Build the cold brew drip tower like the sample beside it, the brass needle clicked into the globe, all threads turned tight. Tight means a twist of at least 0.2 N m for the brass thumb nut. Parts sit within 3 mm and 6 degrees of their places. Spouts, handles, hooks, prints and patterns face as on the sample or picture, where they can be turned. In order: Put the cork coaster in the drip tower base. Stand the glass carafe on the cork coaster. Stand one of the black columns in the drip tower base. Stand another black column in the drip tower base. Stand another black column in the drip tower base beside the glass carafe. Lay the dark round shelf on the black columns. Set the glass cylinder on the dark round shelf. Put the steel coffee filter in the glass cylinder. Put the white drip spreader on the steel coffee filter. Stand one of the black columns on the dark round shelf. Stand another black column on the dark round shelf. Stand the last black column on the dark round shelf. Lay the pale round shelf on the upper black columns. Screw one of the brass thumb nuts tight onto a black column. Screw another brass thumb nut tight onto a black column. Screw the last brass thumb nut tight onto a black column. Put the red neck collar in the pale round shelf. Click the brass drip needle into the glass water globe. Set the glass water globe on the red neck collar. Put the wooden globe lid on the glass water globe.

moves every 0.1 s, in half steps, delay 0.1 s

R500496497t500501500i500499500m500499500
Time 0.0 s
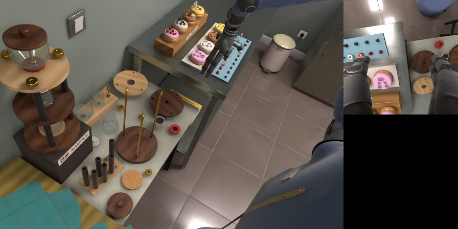C550 R591694498500600500435500424152t500408677i515590678m485590678e688561474

R502492489t500509500i500491500m500491500
R507484477500496500500t500512500i500488500m500488500
R515472460500494500500t500511499i500489499m500489499
R521462444500492500500t500508499i500490499m500490499
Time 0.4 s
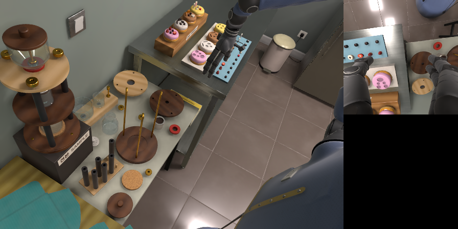C550 R592692495500600500436500423138t500419677i515579679m485579679e690560473

R526452432500490500500t500506500i500489500m500489500
R529448423500488500500t500506500i500488500m500488500
R530446419500486500500t500506500i500488500m500488500
R528446418499486499500t500507500i500495500m500495500
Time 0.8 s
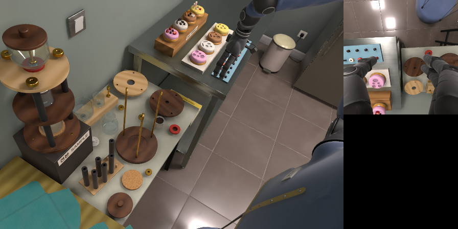C550 R599680477499600501444500417113t500428677i515564678m485564678e702554465

R528446418499488499500t500508500i500495500m500495500
R531446418499488499500t500509500
R529450423497488497500t500501500i500496500m500496500
R525454431497488497500t500512501i500487500m500487500e533492478
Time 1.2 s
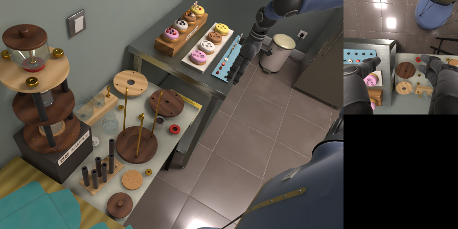C550 R605670462499600501451500413100t500437677i515560678m485560678e710551459

R519464447499492499500t500503500i500499500m500499500
R512476463499494499500t500511500i500494500m500494500
R507486477t500497499i500506500m500506500
hold
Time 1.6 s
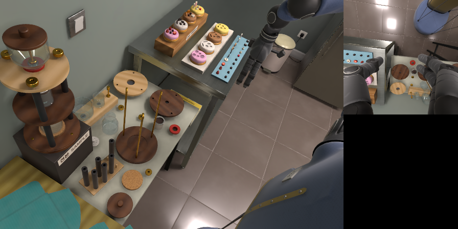C550 R609664452499600501456501410086t500445677i515553678m485553678e715548455

hold
R500496497t500498500
hold
hold
R500496494
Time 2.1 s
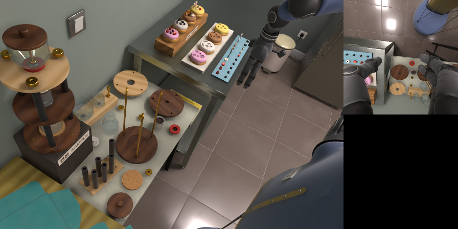C550 R609664452500600500456500410096t500439677i515558678m485558678e715548454

R498496493
R498496493
R500496494
hold
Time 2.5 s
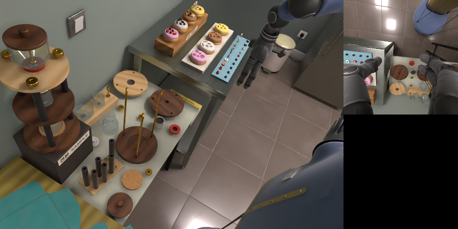C550 R609663451500600500456500410097t500439677i515558678m485558678e715547454

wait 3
R501496499
hold
R501496499499502501500
R503496500
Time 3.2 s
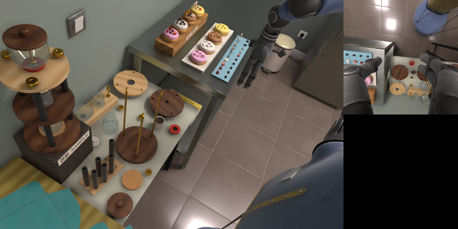C550 R609663451500600500456500410097t500439677i515558678m485558678e716548454

R506496503500502503500
R506496503500502503500
R506496503499504504500
R506494503499504504500e524518500
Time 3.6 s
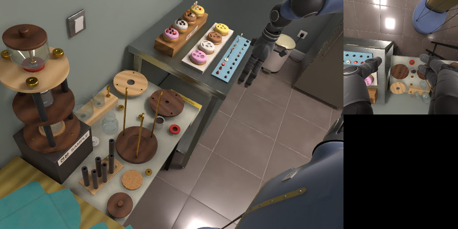C550 R610663452498600499455498411097t500439677i515558678m485558678e719550454

R507494504499504504500e527516497
R506494505499504504500e527520500
R506496505497504506500e530524503
R509496505497504506500e531528504
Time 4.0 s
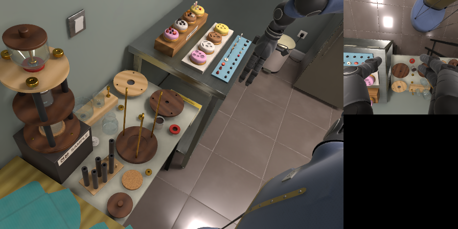C550 R611662454493600498452495413097t500439677i515558678m485558678e726554454

R510496507497504506500e534532504
R507496507497506506500e536532502
R507496507496506507500e536536502
R507496507496504507500e537538504
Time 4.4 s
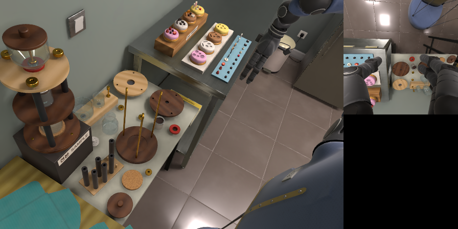C550 R613662456488599495449490415097t500439677i515558678m485558678e733560454

R510496507496504507500e534540504
R509498508496506507500e537542504
R507500507496506507500e536546505
R506500505495506509500e536548505
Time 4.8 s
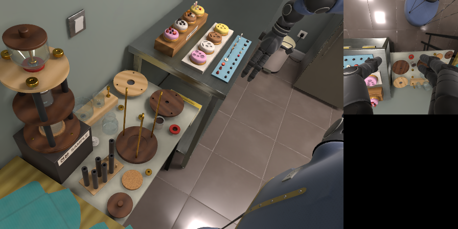C550 R615662459482598492446484417097t500439677i515558678m485558678e740568454

R506500505495504509500e537552507
R505500507495504509500e534554507
R503502506493504510500e532558507
R500502503493504510500
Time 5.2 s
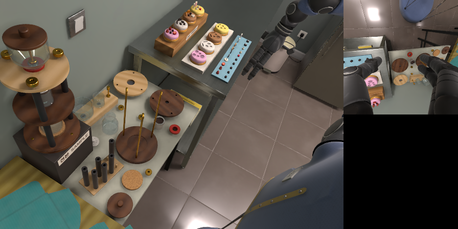C550 R616662460476596489445477420097t500439677i515558678m485558678e746576455

R500504503493504510500
R497506503492504509500e526562510
R494506500492502509500
R492504500493502510500
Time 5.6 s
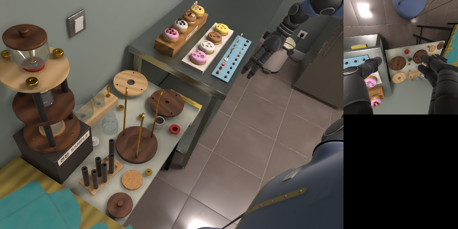C550 R616664462468593484445468423097t500439677i515558678m485558678e752588457

R490506499492502512500e519572512
R489506498492500512500e516570512
R484506497493500510500e508574518
R480508495492500509500
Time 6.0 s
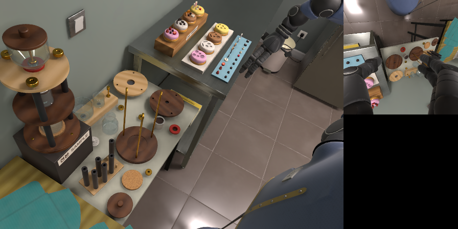C550 R614666462460589479447458426097t500439677i515558678m485558678e755602459

R476506494491498510500
R474504493492496512500e498576520
R471504490492496512500e494578522
R467504489491496510500e488566522
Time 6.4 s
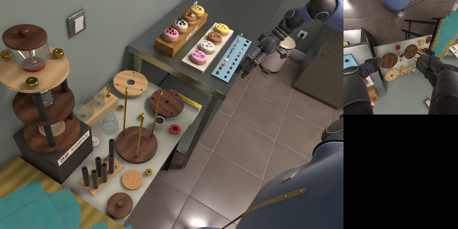C550 R609668461453584472452449428097t500439677i515558678m485558678e755617464

R465504488492496509500e484556521
R462502485493494510500e481550521
R458500484493492510500
R455498481492492509500
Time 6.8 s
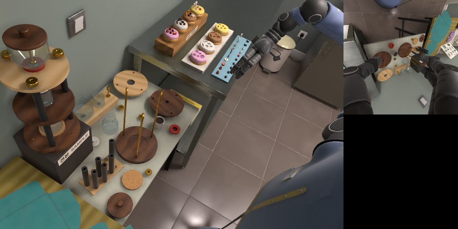C550 R600669459447577464460441430097t500439677i515558678m485558678e748637472

R455500478492492509500e473536521
R454498477492492509500e474524517
R453494474495490509500e470526516
R453494471495490509500e461530522
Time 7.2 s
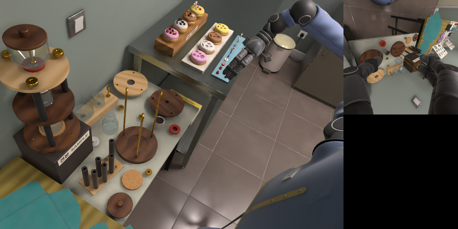C550 R590669454445571456469434432097t500439677i515558678m485558678e738647478

R452492470495490509500e459530522
R452490470496490507500e456524522
R450488469496488507500e449522524
R449488464496488507500e446518524
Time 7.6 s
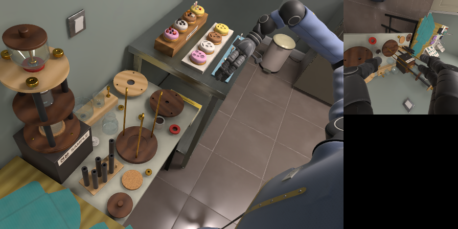C550 R580668449445567450478431432097t500439677i515558678m485558678e728653483

R450488460497488506500e445514523
R453486460499486504500e443512521
R453482460499486504500e440506521
R453482460499488504500e437502522
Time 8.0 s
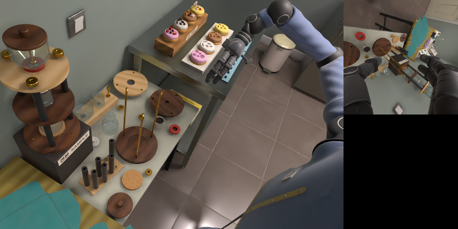C550 R568665440449563442489428431097t500439677i515558678m485558678e710657490

R452482457500488503500e437502519
R455482454502486504500e439496517
R458482454502486504500e440492516
R458482454503486503500e438488514
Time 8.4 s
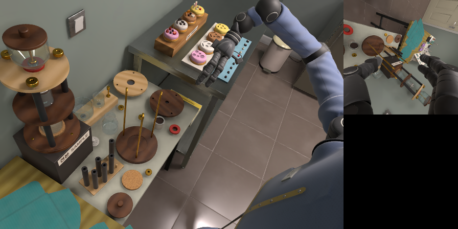C550 R559662432453562438497428430097t500439677i515558678m485558678e697657494

R461482454503486503500e437488513
R464480454504488501500e435484512
R464482454504488501500e440478510
R466482454504488501500e441476509
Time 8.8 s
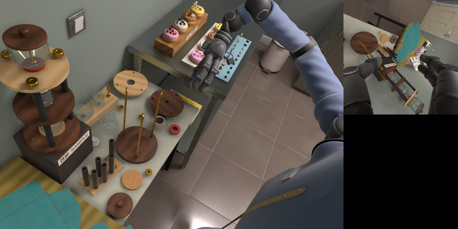C550 R549658421460564434506430428097t500439677i515558678m485558678e677652498

R469482453506488500500e445476504
R471484455506488500500e445470504
R472486456506488500500e450470501
R474486457506490500500e450472501
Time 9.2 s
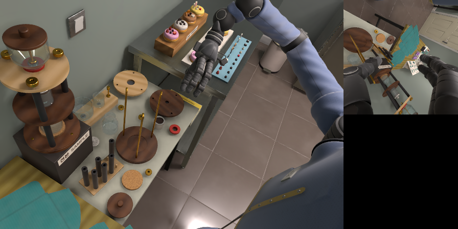C550 R542655412466566433513433427097t500439677i515558678m485558678e663645499

R477486457507490501500e450472501
R478486459508490500500e450466498
R480488460507490498500e455464497
R481490461507492498500e460466499
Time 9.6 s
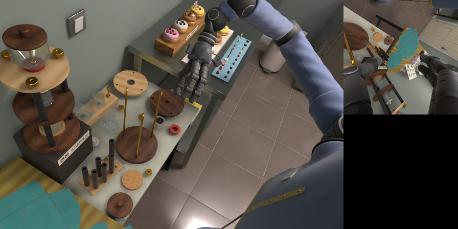C550 R537653403472570435519437425097t500439677i515558678m485558678e651637499

R484490464508492500500e463466496
R485490465508492500500e463466493
R486492468507492498500e464472495
R487494470507494498500e467472492
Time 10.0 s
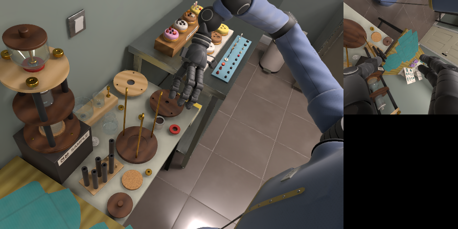C550 R533652397476574437523441423097t500439677i515558678m485558678e643631497

R489492471507494498500e473470494
R490494472506494500500e478468491
R490494475506494500500
R492494476507496498500
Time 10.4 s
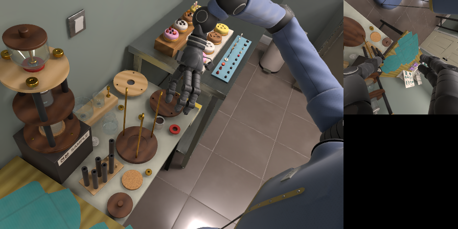C550 R530651390481577440526445421097t500439677i515558678m485558678e634622495

R493496478507496498500e480474493
R493496481506496500500e488476495
R495496482506496500500e485478492
R496496483506496500500e488482495
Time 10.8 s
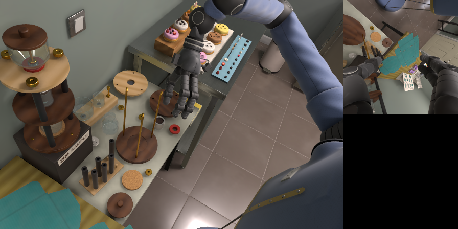C550 R529650387483580442528448419097t500439677i515558678m485558678e630618494

R495496485e491488495
R495498488503498500500e494492497
R498498490503498500500
R498496490503498500500
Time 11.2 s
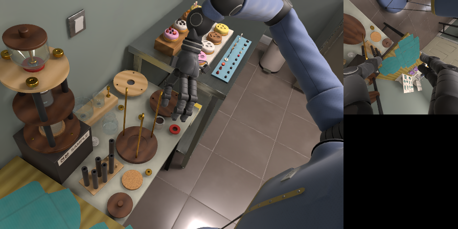C550 R528650384485582444530450419097t500439677i515558678m485558678e626614492

hold
R498498493503500500500
hold
hold
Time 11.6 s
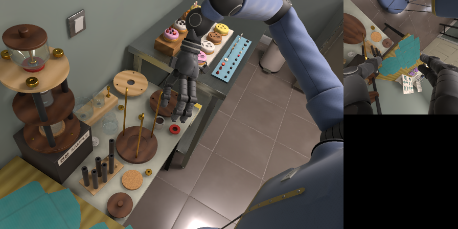C550 R527650383485583446530451418097t500439677i515558678m485558678e625612491

hold
hold
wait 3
R501516490e513490501
R501534484503500500500e516480501
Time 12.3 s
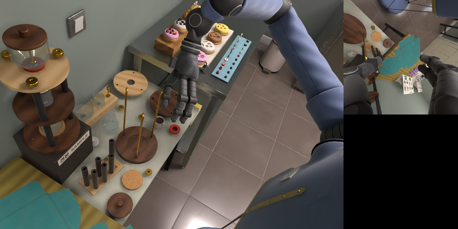C550 R527652383485583446530452418097t500439677i515558678m485558678e625611491

R500554479507498498500e491492495
R499572472512498495500e466506490
R494588468519498493500e451484480
R493592466524496495500e442462469
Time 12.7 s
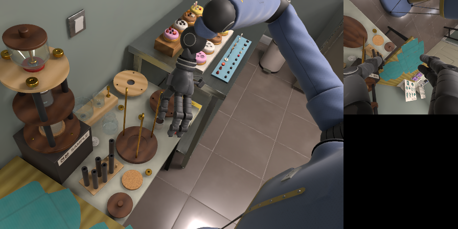C550 R527665379488587452530457415097t500439677i515558678m485558678e621610490

R494592465529494494500e426458460
R494594468532492494500e417444446
R491594471532492494500e408452438
R489594474531492496500e403472434
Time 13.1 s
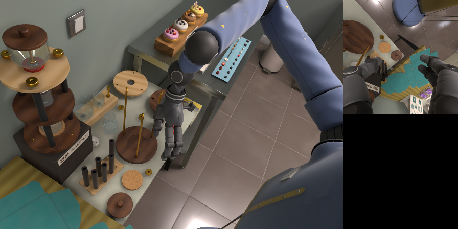C550 R525690372496597474534477409097t500439677i515558678m485558678e598597476

R482596478530492497500e407468430
R477596484525494499500e414480431
R474592490521494500500e422514446
R470594494517494499500e428538457
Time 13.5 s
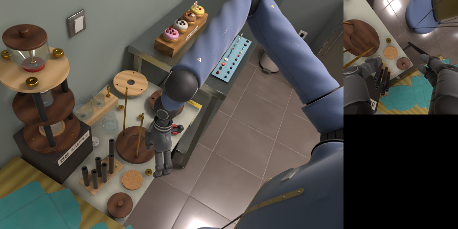C550 R520712369499600493538494408097t500439677i515558678m485558678e578595461

R465592500513496501500e439548463
R461592505510498501500e451556474
R458588511e462560482
R458586511503498503500e470562489
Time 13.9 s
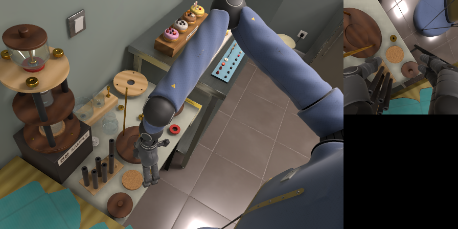C550 R511733371501600500540500408097t500439677i515558678m485558678e566606454

R468582509e475562491
R478576507e484560499
R487558502e490544499
R496536499e496530502
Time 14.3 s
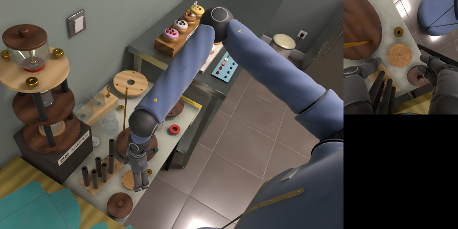C550 R506750373500600501541501409097t500439677i515558678m485558678e561617452

R500514497
hold
hold
hold
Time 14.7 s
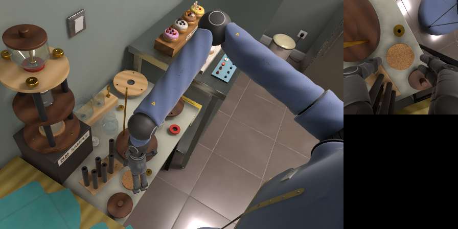C550 R506752373499600501541501409097t500439677i515558678m485558678e561619453

R500510497
R499522499
R500528500501502499500
R500526500
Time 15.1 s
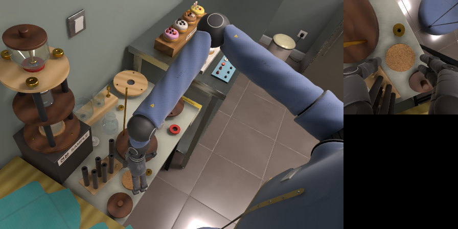C550 R505757374500600501541501409097t500439677i515558678m485558678e560622452

R500522497
R500518497
R501510499
hold
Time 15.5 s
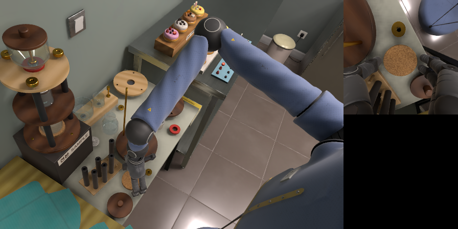C550 R505760374500600500540500408097t500439677i515559678m485559678e560626452

R501504499501500501500
hold
R500502497t500505500i500496500m500495500
R500500497t500506500i500495500
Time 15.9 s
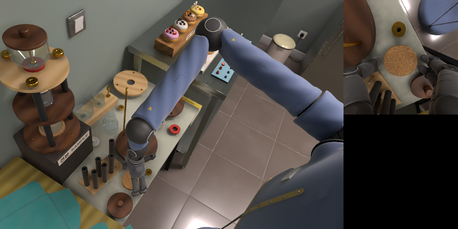C550 R505760374500600500540500408097t500440677i515559678m485559678e560626453

Rm500494500
Ri500494500m500494500
Rt500502500
Rt500504500i500494500m500494500
Rt500505500i500494501
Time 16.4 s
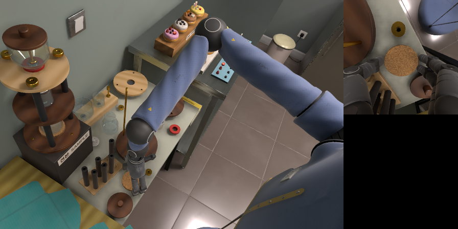C550 R505760373500600500540500409085t500446677i515553678m485553678e560626452

Rt500499500m500499501
Rt500502500i500497501m500497501
R500496500t500506500i500495500m500495500
R500482500t500510500i500493500m500493500
R500460497
R503432497501498501500t500509499e508450500
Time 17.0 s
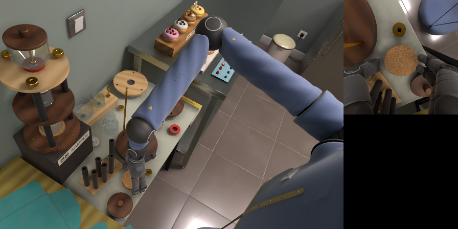C550 R505758374500600500540501408083t500447677i515552678m485552678e560625453

R504414498500496500500e514436502
R504400501500494500500i500493499m500493499
R504392501501492499500
R507392501500492497500
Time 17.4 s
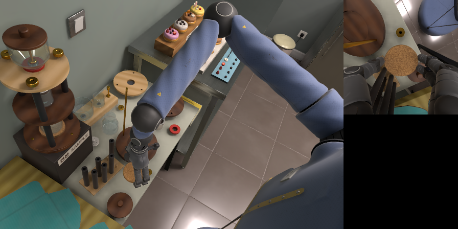C550 R506738374499600501544501410083t500447677i515552678m485552678e564611454

R504392501500492497500e530428506
R504392501501492499500e530424500
R506392500501492499500e531428498
R507392501500490497500e535432500
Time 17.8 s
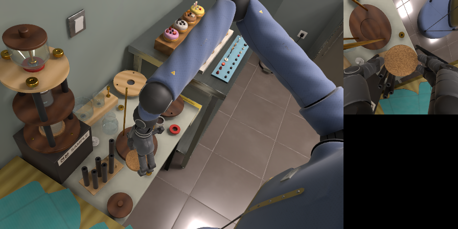C550 R508714375499600501549501413083t500447677i515552678m485552678e570594454

R506392503499490499500e537434498
R504392504500488500500
R505392510501486499500
R502396518500480497500
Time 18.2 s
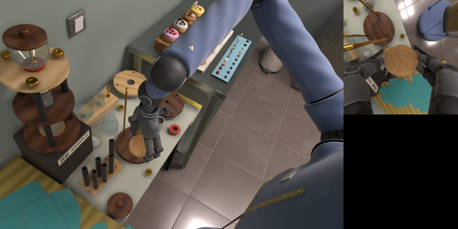C550 R509687377499600501558501419083t500447677i515552678m485552678e581575453

R501400525500474497500e549436496
R500412535501470499500e559414483
R501430541501466499500e562402470
R498450544501464499500e554420470
